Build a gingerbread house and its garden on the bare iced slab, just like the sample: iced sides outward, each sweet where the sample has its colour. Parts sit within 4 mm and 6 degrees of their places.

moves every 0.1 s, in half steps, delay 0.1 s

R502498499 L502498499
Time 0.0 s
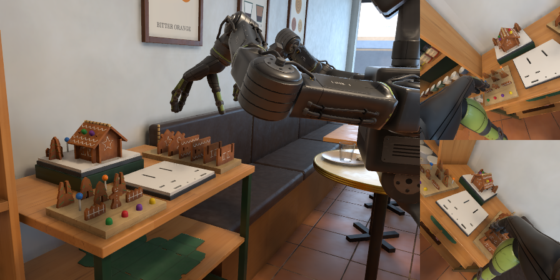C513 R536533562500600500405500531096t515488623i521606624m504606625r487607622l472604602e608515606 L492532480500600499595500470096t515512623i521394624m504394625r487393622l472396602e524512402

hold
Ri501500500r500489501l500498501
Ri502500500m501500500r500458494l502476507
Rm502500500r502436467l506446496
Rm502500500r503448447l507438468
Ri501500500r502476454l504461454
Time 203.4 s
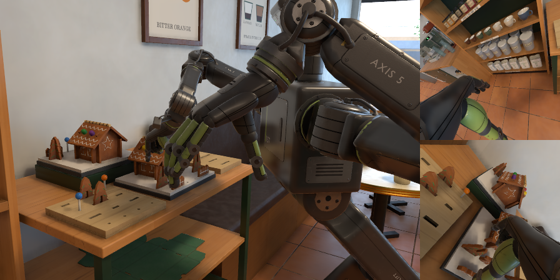C513 R461581526512598516415502553070t515488623i516601625m506543575r490540566l479539560e491506576 L502538364500600500599500513096t515512623i521394624m504394625r487393622l472396602e583531341

hold
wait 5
R495470498498504501500t500506501i500498500
R491444495494512505500t500517501i500489500
R492448493485534510500t500516501
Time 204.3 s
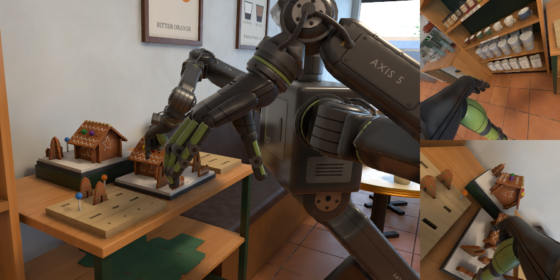C513 R459575526511599513417502556061t515494624i515597626m506543575r490540566l479539560e492504576 L501538364500600500599500513096t515512623i521394624m504394625r487393622l472396602e583531341

R494464492475554512500t500513500e505488497
R493478490471562514500t500513500i500492499e502494499
R492488493472566516500t500507500i500488500e497502499
R492494497474568515500t500506500e497502499
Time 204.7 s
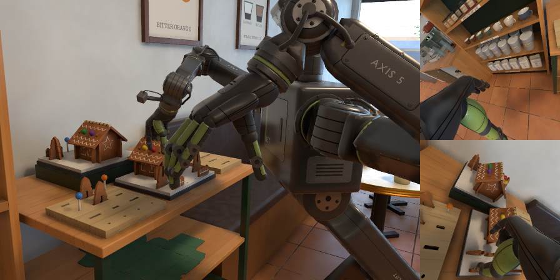C513 R458570523501599490450510586038t515511624i516584625m506543574r490540566l479539560e493503576 L502538364500600500599500513096t515512623i521394624m504394625r487393622l472396602e583531341

R492496497475568517500t500504500i500495500
R495496498477568516500i500498500
R496498500478570513500t500503500
R494500501480570514500t500502500i500495500m500500499l500500499
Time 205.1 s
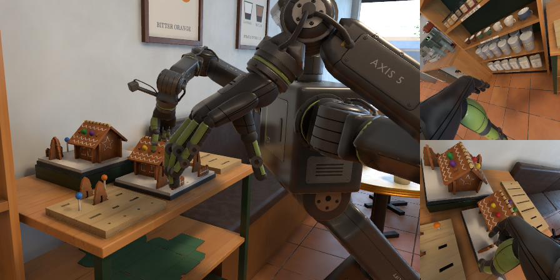C513 R455569521481595476497524597031t515515624i516578625m506543574r490540566l479539560e492504576 L502538364500600500599500513096t515512623i521394624m504394625r487393622l472396602e583531341

R495500503482570513500t500499500i499500500m500501500l501500500e496500495
R496500502482572513500t500504500i500495500m500500499l500500499
R497500504484572512500t500501500i500502500m500500501l501500500
R500500504485572510500
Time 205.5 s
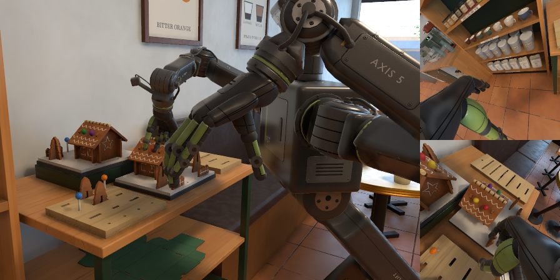C513 R454569522460589481545538581027t515517624i515575625m506544574r490540566l479539559e491504575 L501538364500600500599500513096t515512623i521394624m504394625r487393622l472396602e583531341

R499500503487572509500t500499500e497498495
R501502502488572508500
R503502501490574507500
R504502498490574507500
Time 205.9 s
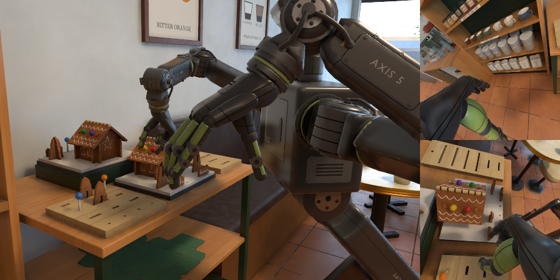C513 R453570522449586499578547542030t515516624i515578625m506544575r490540566l479539559e490505574 L502538364500600500599500513096t515512623i521394624m504394625r487393622l472396602e583531341

R503502496491574504500m500500499
R502504495491574504500e497496495
R503504492493572504500
R504502489492572502500
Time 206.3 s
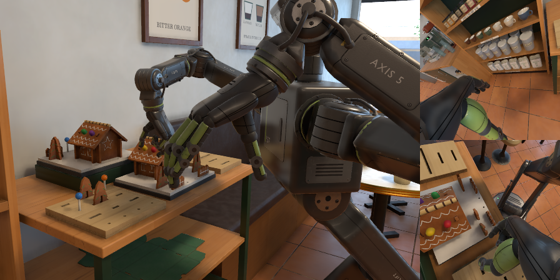C513 R454570522452585522586550491030t515516624i515578625m506544574r490540566l479539559e489504573 L501538364500600500599500513096t515512623i521394624m504394625r487393622l472396602e583531341

R502502486491574500500
R497502481490574498500
R496504478489574496500
R491504473489574496500e496496493
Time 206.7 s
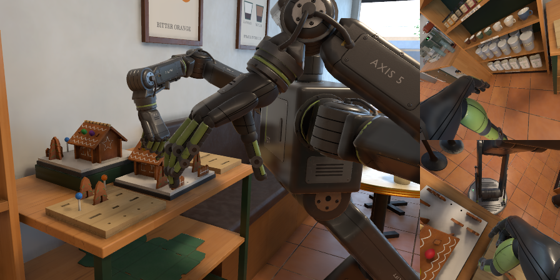C513 R454571518472588538568546443030t515516624i515578625m506544574r490540566l479539559e488506572 L501538364500600500599500513096t515512623i521394624m504394625r487393622l472396602e583531341

R488502470489572496500
R481500467487572495500
R473502464484572495500
R463500460482572495500
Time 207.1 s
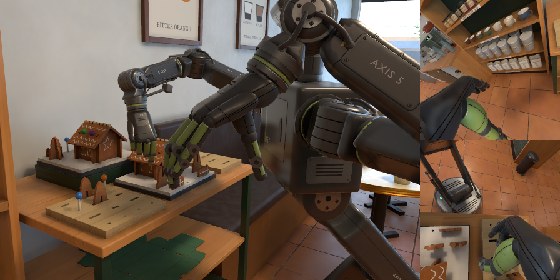C513 R450572510498593538527537411030t515516624i515578625m506544574r490540566l479539559e487506570 L501538364500600500599500513096t515512623i521394624m504394625r487393622l472396602e583531341

R453498458478570495500
R439498457474570497500
R424498459471568501500
R412504465470564506500
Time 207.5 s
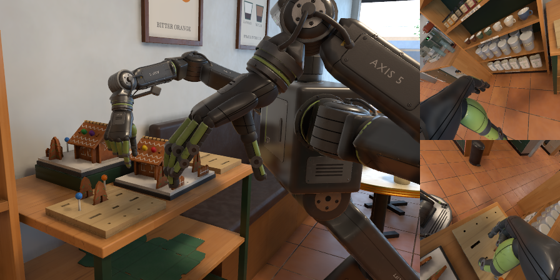C513 R437572500515598516478519404030t515516624i515578625m506544574r490540566l479539559e484509568 L501538364500600500599500513096t515512623i521394624m504394625r487393622l472396602e583531341

R407512470469560509500
R427534482476544510500
R454552492485524510500
R479554499492510506500
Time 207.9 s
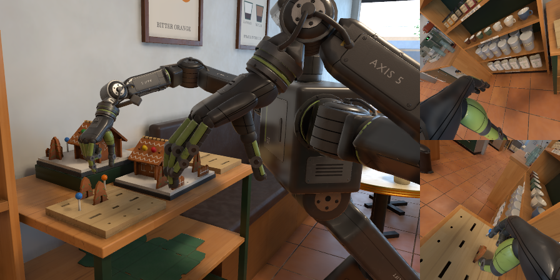C513 R421579494511599493447500415030t515516624i515578625m506544574r490540566l479539559e482515567 L501538364500600500599500513096t515512623i521394624m504394625r487393622l472396602e583531341

R495544503
R502524504
hold
R503498501
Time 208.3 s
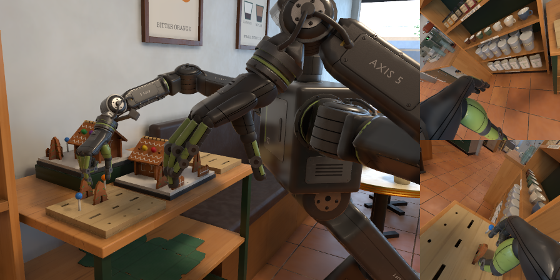C513 R420586495510599492446499416030t515516624i515578625m506544574r490540566l479539559e481518567 L501538364501600500599500513096t515512623i521394624m504394625r487393622l472396602e583531341

hold
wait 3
R503496501
hold
hold
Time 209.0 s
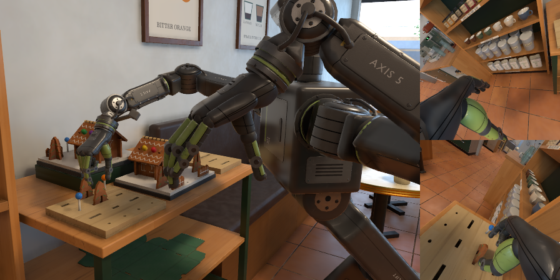C513 R420585494510599492446499416030t515516624i515578625m506544574r490540566l479539559e481518567 L501538364500600500599500513096t515512623i521394624m504394625r487393622l472396602e583531341

hold
R502508504500502500500t500505500i500495500
R502518504
R502522504t500505500i500495500
R501520502t500504500i500495500
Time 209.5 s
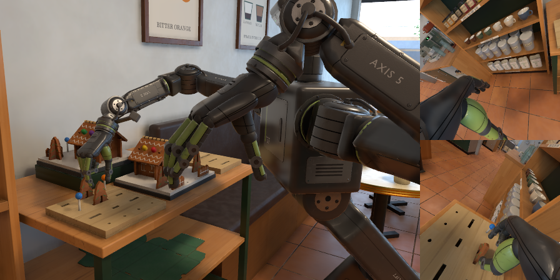C513 R420588495510599492445499417024t515520624i515574625m506543574r490540566l479539559e481519567 L501538364500600500599500513096t515512623i521394624m504394625r487393622l472396602e583531341

R501514502t500504500i500495500
R501508502t500504500i500495500
Rt500504500i500495500
Rt500504500i500495500
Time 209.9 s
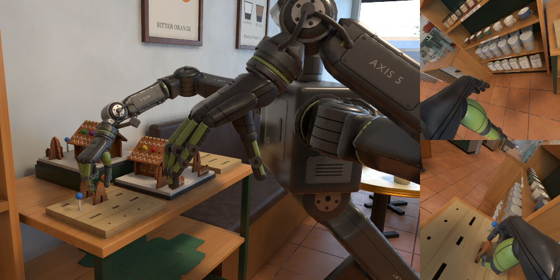C513 R420591495510599492445499417017t515524624i516569625m506543574r490540566l479539559e480521567 L501538364500600500599500513096t515512623i521394624m504394625r487393622l472396602e583531341

Rt500504500i500495500
Rt500501499i500498499
Rt500506498i500494498m500500499r500501499l500501499
Rt500509498i501491498m500500497r500500497l500500497
Ri501492498
Rm500500497r500500497l501500497
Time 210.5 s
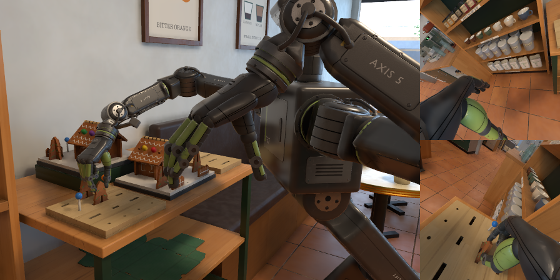C513 R420591495510599492445499417013t515526624i515566625m506544572r490540564l479539558e480521567 L501538364500600500599500513096t515512623i521394624m504394625r487393622l472396602e583531341

R501496502i501492498m500500497r500500497l501501497
R501480502m500500497
R506460504500498500500m500500497r500500497l500500498
R525444519500482500500m500500497r500500497l500500498
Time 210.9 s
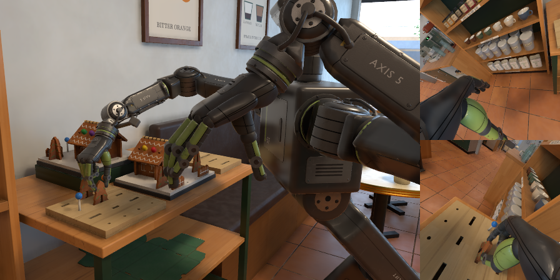C513 R420588495510599492445499416013t515526624i515565625m506544569r490540561l479540554e481519568 L501538364501600500599499513096t515512623i521394624m504394625r487393622l472396602e583531341

R544436536500462500500
R557442548500442500500m500500497r500501498l500501498
R563450551500426500500
R560460551499420498500e506500508
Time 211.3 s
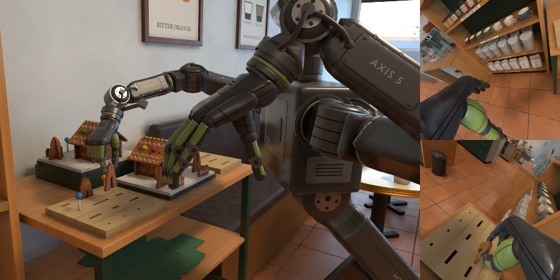C513 R430576503512599496475499403013t515526624i515565625m507544565r490540558l479540552e486519574 L501538364500600500599500513096t515512623i521394624m504394625r487393622l472396602e583531341

R559466547499420498500t501508498m500501498r499501499l500501499
R557468543500418500500
R558470545502418499500
R563468547501420497500r500501499
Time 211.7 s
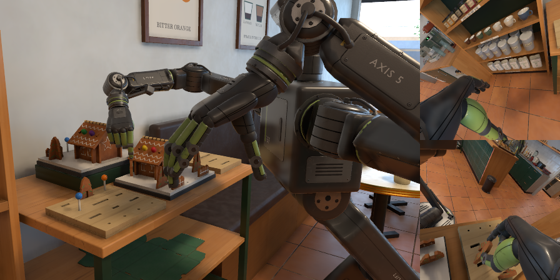C513 R443569513511599504535500406014t515527624i515566625m507545563r490541557l478541551e486518574 L501538364500600500599500513096t515512623i521394624m504394625r487393622l472396602e583531341

R566470552501422497500
R567476554502432499500
R563486551502446499500
R544504536501468497500
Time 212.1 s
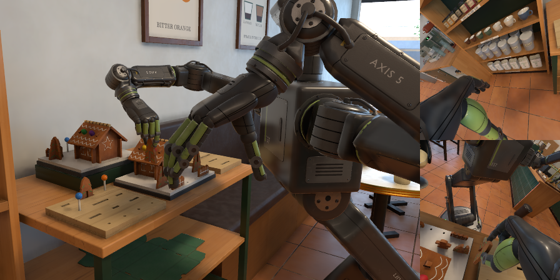C513 R457564523507599510578501438014t515527624i515566625m507545563r490542556l478541551e489517578 L501538364501600500599500513096t515512623i521394624m504394625r487393622l472396602e583531341

R522522518499486498500
R508520507
R504508503
hold
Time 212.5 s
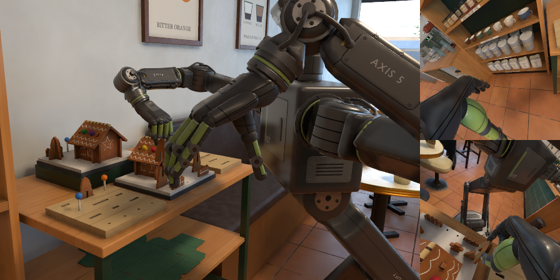C513 R461567527506599510584500446014t515527624i515566625m507545563r490542556l478541551e490518580 L501538364500600500599500513096t515512623i521394624m504394625r487393622l472396602e583531341

hold
hold
R500502500502500499500
R500508500502498499500
R500510500502498499500
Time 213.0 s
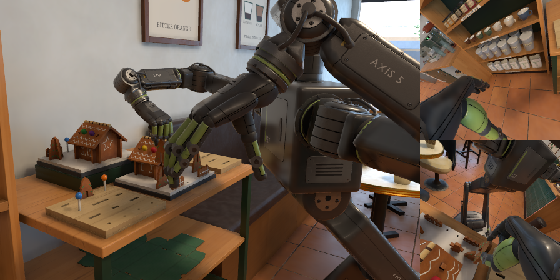C513 R462568527507599511584500446014t515527624i515566625m507545563r490542556l478541551e490519579 L501538364500600500599500513096t515512623i521394624m504394625r487393622l472396602e583531341

R500510500
R500510500
R501510502
R501510502
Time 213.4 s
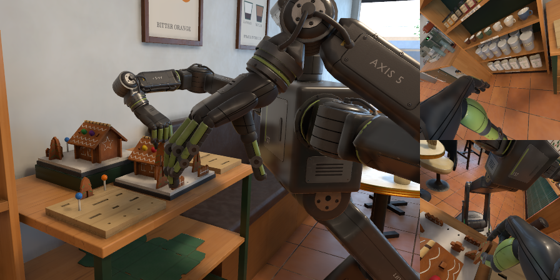C513 R461570527507599512585500447014t515527624i515566625m507545563r490542556l478541551e489520579 L501538364500600500599500513096t515512623i521394624m504394625r487393622l472396602e583531341

R503510501
R503510501e499496498
R501510502
R500508500
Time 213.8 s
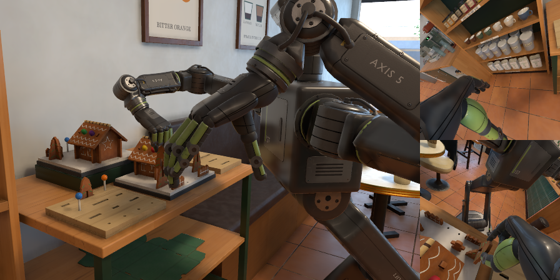C513 R462573527507599512585500447014t515527624i515566625m507545563r490542556l478541551e489519579 L501538364500600500599500513096t515512623i521394624m504394625r487393622l472396602e583531341

R500510500
R501510502
R501510502
R501510502
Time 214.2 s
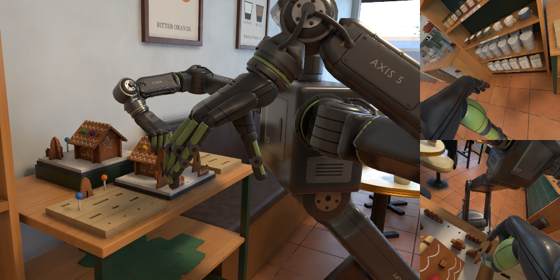C513 R461575527507599512585500447014t515527624i515566625m507545563r490542556l478541551e489520579 L501538364500600500599500513096t515512623i521394624m504394625r487393622l472396602e583531341

R503510501
R503510501
R501510502
R500510500
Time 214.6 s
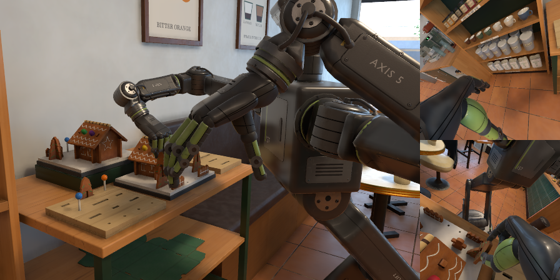C513 R462578527507599512585500447014t515527624i515566625m507545563r490542556l478541551e489522579 L501538364500600500599500513096t515512623i521394624m504394625r487393622l472396602e583531341

R500508500
R501508502
R501510502
R501510502
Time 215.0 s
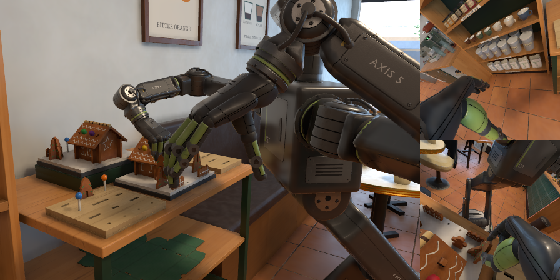C513 R461580527507599512585500447014t515527624i515566625m507545563r490542556l478541551e489523579 L501538364500600500599500513096t515512623i521394624m504394625r487393622l472396602e583531341

R500510500
R500510500
R501510502
R501510502
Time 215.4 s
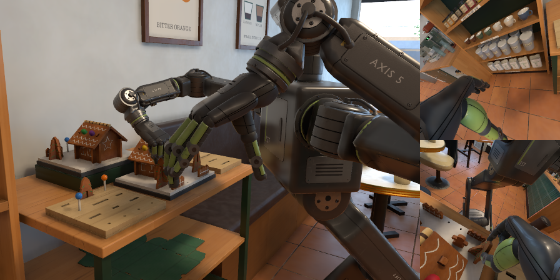C513 R461583527507599512585500447014t515527624i515566625m507545563r490542556l478541551e488524579 L501538364500600500599500513096t515512623i521394624m504394625r487393622l472396602e583531341

R503510501
R503510501
R501510502
R500510500
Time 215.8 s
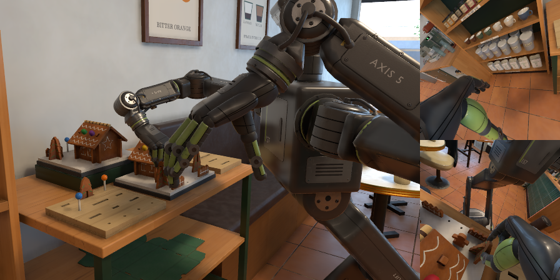C513 R462585527507599512585500447014t515527624i515566625m507545563r490542556l478541551e488525579 L501538364500600500599500513096t515512623i521394624m504394625r487393622l472396602e583531341

R500508500
R501506502
hold
hold
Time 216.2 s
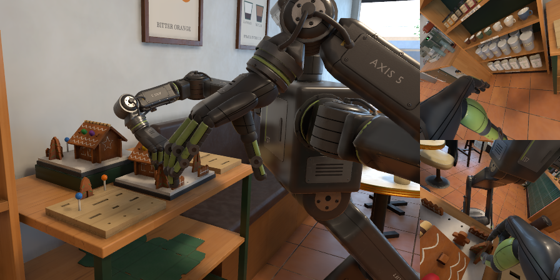C513 R461587527507599512585500447014t515527624i515566625m507545563r490542556l478541551e488525579 L501538364500600500599500513096t515512623i521394624m504394625r487393622l472396602e583531341

Ri501493498r500501500
Rt500503499i500497499
Rt500499500i500501500r500499500
Rt500497500i500503500r500499500
Rt500496500i500504500
Rt500489500i500512500m500499504r500499502l500499502
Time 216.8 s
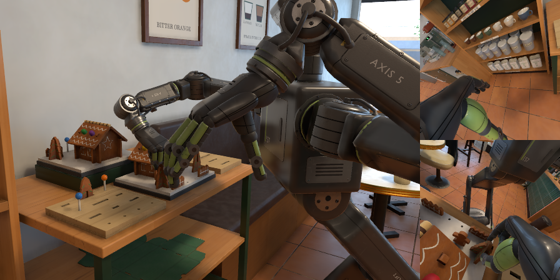C513 R461587527507599512585500447018t515524624i515568625m507545563r490542556l478541551e488525579 L501538364500600500599500513096t515512623i521394624m504394625r487393622l472396602e583531341

Rt500492500i500510500m500499506r500499506l500498505
Ri500507500m500500507l500499504
Rm500500506
Rm500500505r500500502l500500502
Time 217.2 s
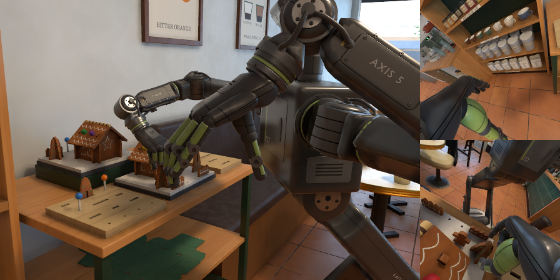C513 R461587527507599512585500447030t515516624i515578625m507544570r490540562l478540555e488525579 L501538364500600500599500513096t515512623i521394624m504394625r487393622l472396602e583531341

Rm500500504r500500502
R500486500r500500502
R500468500r500500502l501500502
R483460493500510500500r500500502
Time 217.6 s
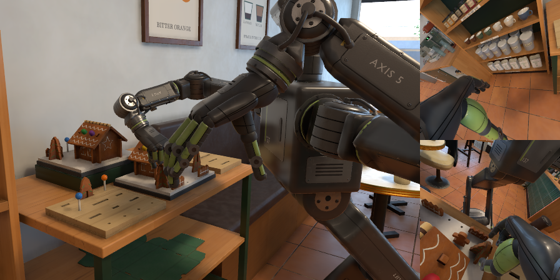C513 R461584526507599512585500447030t515516624i515578625m506544574r490540564l478540557e488524579 L501538364500600500599500513096t515512623i521394624m504394625r487393622l472396602e583531341

R458460483500524500500r500500502
R436470474500542500500l500500501
R422484469498558501500
R422494469498568501500l500499501
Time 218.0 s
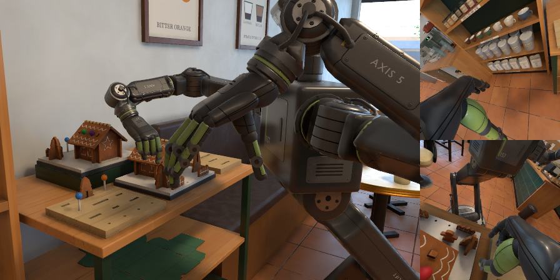C513 R448578521511599509565500424030t515516624i515578625m506544574r490540566l479540559e485523574 L501538364500600500599500513096t515512623i521394624m504394625r487393622l472396602e583531341

R428498471501570502500
R433500473501570502500e500494496
R436500474499572503500e499492498
R436500474499572503500
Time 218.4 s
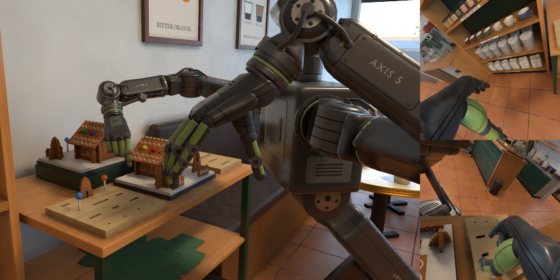C513 R433578515514599502517500401030t515516624i515578625m506544574r490540566l479539559e483522572 L501538364501600500599500513096t515512623i521394624m504394625r487393622l472396602e583531341

R436502474499570503500
R433504473499570503500
R430508472501568502500
R430512472501558502500
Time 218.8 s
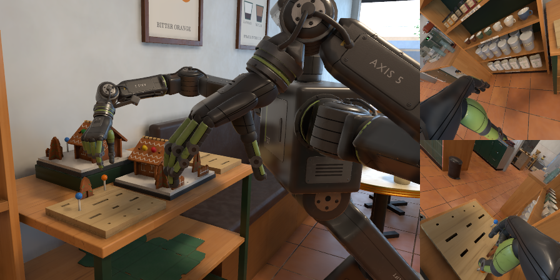C513 R418579508513599495465500406030t515516624i515578625m506544574r490540566l479539559e482521570 L501538364500600500599500513096t515512623i521394624m504394625r487393622l472396602e583531341

R435518472499546503500
R455526480499530503500
R480532492
R496524500
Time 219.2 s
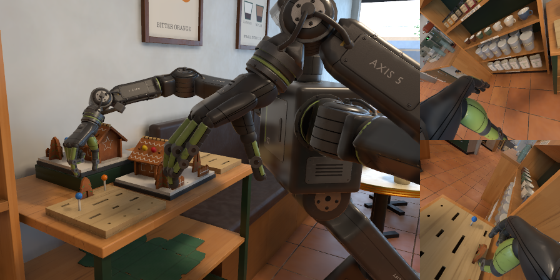C513 R407584504511599492444499417030t515516624i515578625m506544574r490540566l479539559e478522564 L501538364501600500599500513096t515512623i521394624m504394625r487393622l472396602e583531341

R501510502
hold
hold
R503512501t500502500i500498500
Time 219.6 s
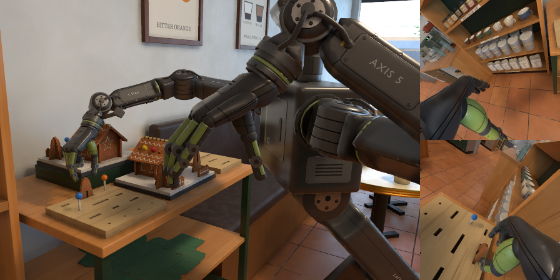C513 R407586504510599492445499417030t515516624i515578625m506544574r490540566l479539559e478523564 L501538364500600500599500513096t515512623i521394624m504394625r487393622l472396602e583531341

R503524501t500505500i500495500
R503526501502500499500
R501518502t500504500i500495500
R503510501t500504500i500495500
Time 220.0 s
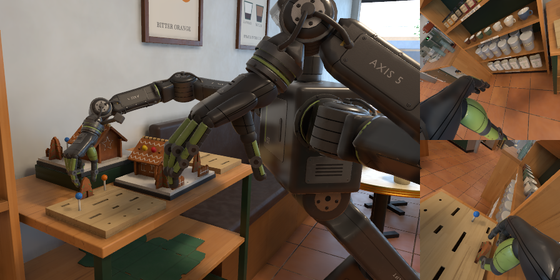C513 R407591504511599493445500417023t515520624i515573625m507544574r490540566l479539559e477525563 L501538364501600500599500513096t515512623i521394624m504394625r487393622l472396602e583531341

R503502501i500495500
Rt500504500i500495500
Rt500504500i500495500
Rt500504500i500495500
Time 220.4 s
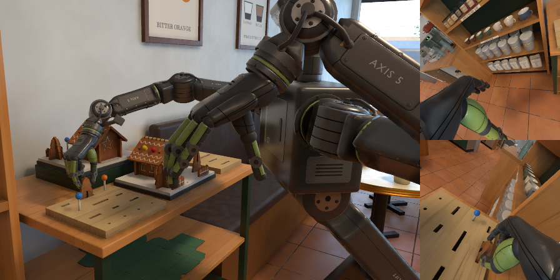C513 R407591503511599493445500417017t515524624i515567625m507544574r490540566l479539559e477526563 L501538364501600500599500513096t515512623i521394624m504394625r487393622l472396602e583531341

Rt500504500i500495500
Rt500501499i500498499
Rt500505499i501494498m500500498r500500498l500501499
Rt500508498i501491497m500500497r500500497l501500497
Ri501492498
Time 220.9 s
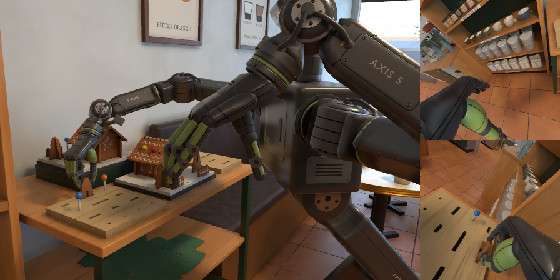C513 R407591503511599493445500417015t515525624i515565625m507544573r490540565l478539559e477526563 L501538364501600500599500513096t515512623i521394624m504394625r487393622l472396602e583531341

R503496501m500500497r500500497l501501497
R503480501t501508498m500500497r500500497l501500497
R501460502m500500497
R501450502m500500497r500500497l500500498
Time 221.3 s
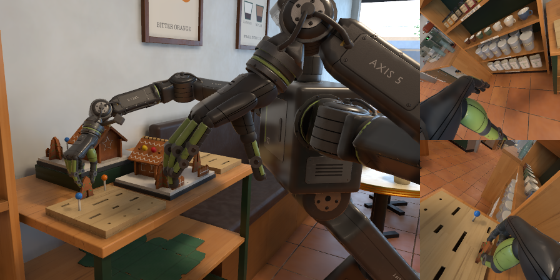C513 R408589503511599493444500417014t515526624i515565625m507544569r490540561l479540555e478524563 L501538364501600500599499513096t515512623i521394624m504394625r487393622l472396602e583531341

R503454501
R501472502m500500497r500501497l500501498
hold
Rm500500497r499501498l500501498
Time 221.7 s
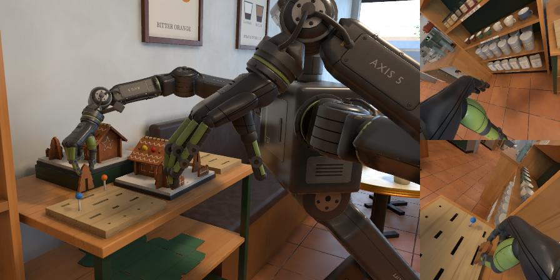C513 R408581503511599493444500417014t515526624i515565625m507544566r491541558l479540553e478521563 L501538364500600500599500513096t515512623i521394624m504394625r487393622l472396602e583531341

hold
R503496501
R504488503m500501498r500501499l500501499e500486500 L503488501e501492502
R502476504e500472500 L503474501e500476500
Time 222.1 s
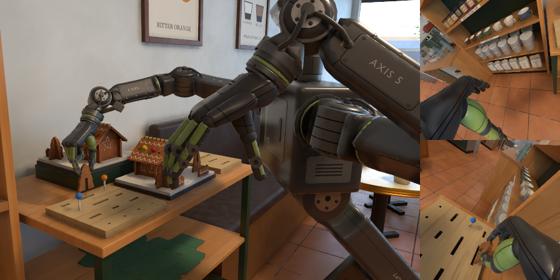C513 R408581503511599493445500417014t515526624i515565625m507544563r490541557l478541551e478520563 L501537364501600500599499513096t515512623i521394624m504394625r487393622l472396602e583531341

R501460502e500460500 L502460504e500460500
R503450501r500501499e500452500 L502450504e500452500
R503442501e503448501 L502442504e495450498
R503442501e501450502 L504444503e493454499
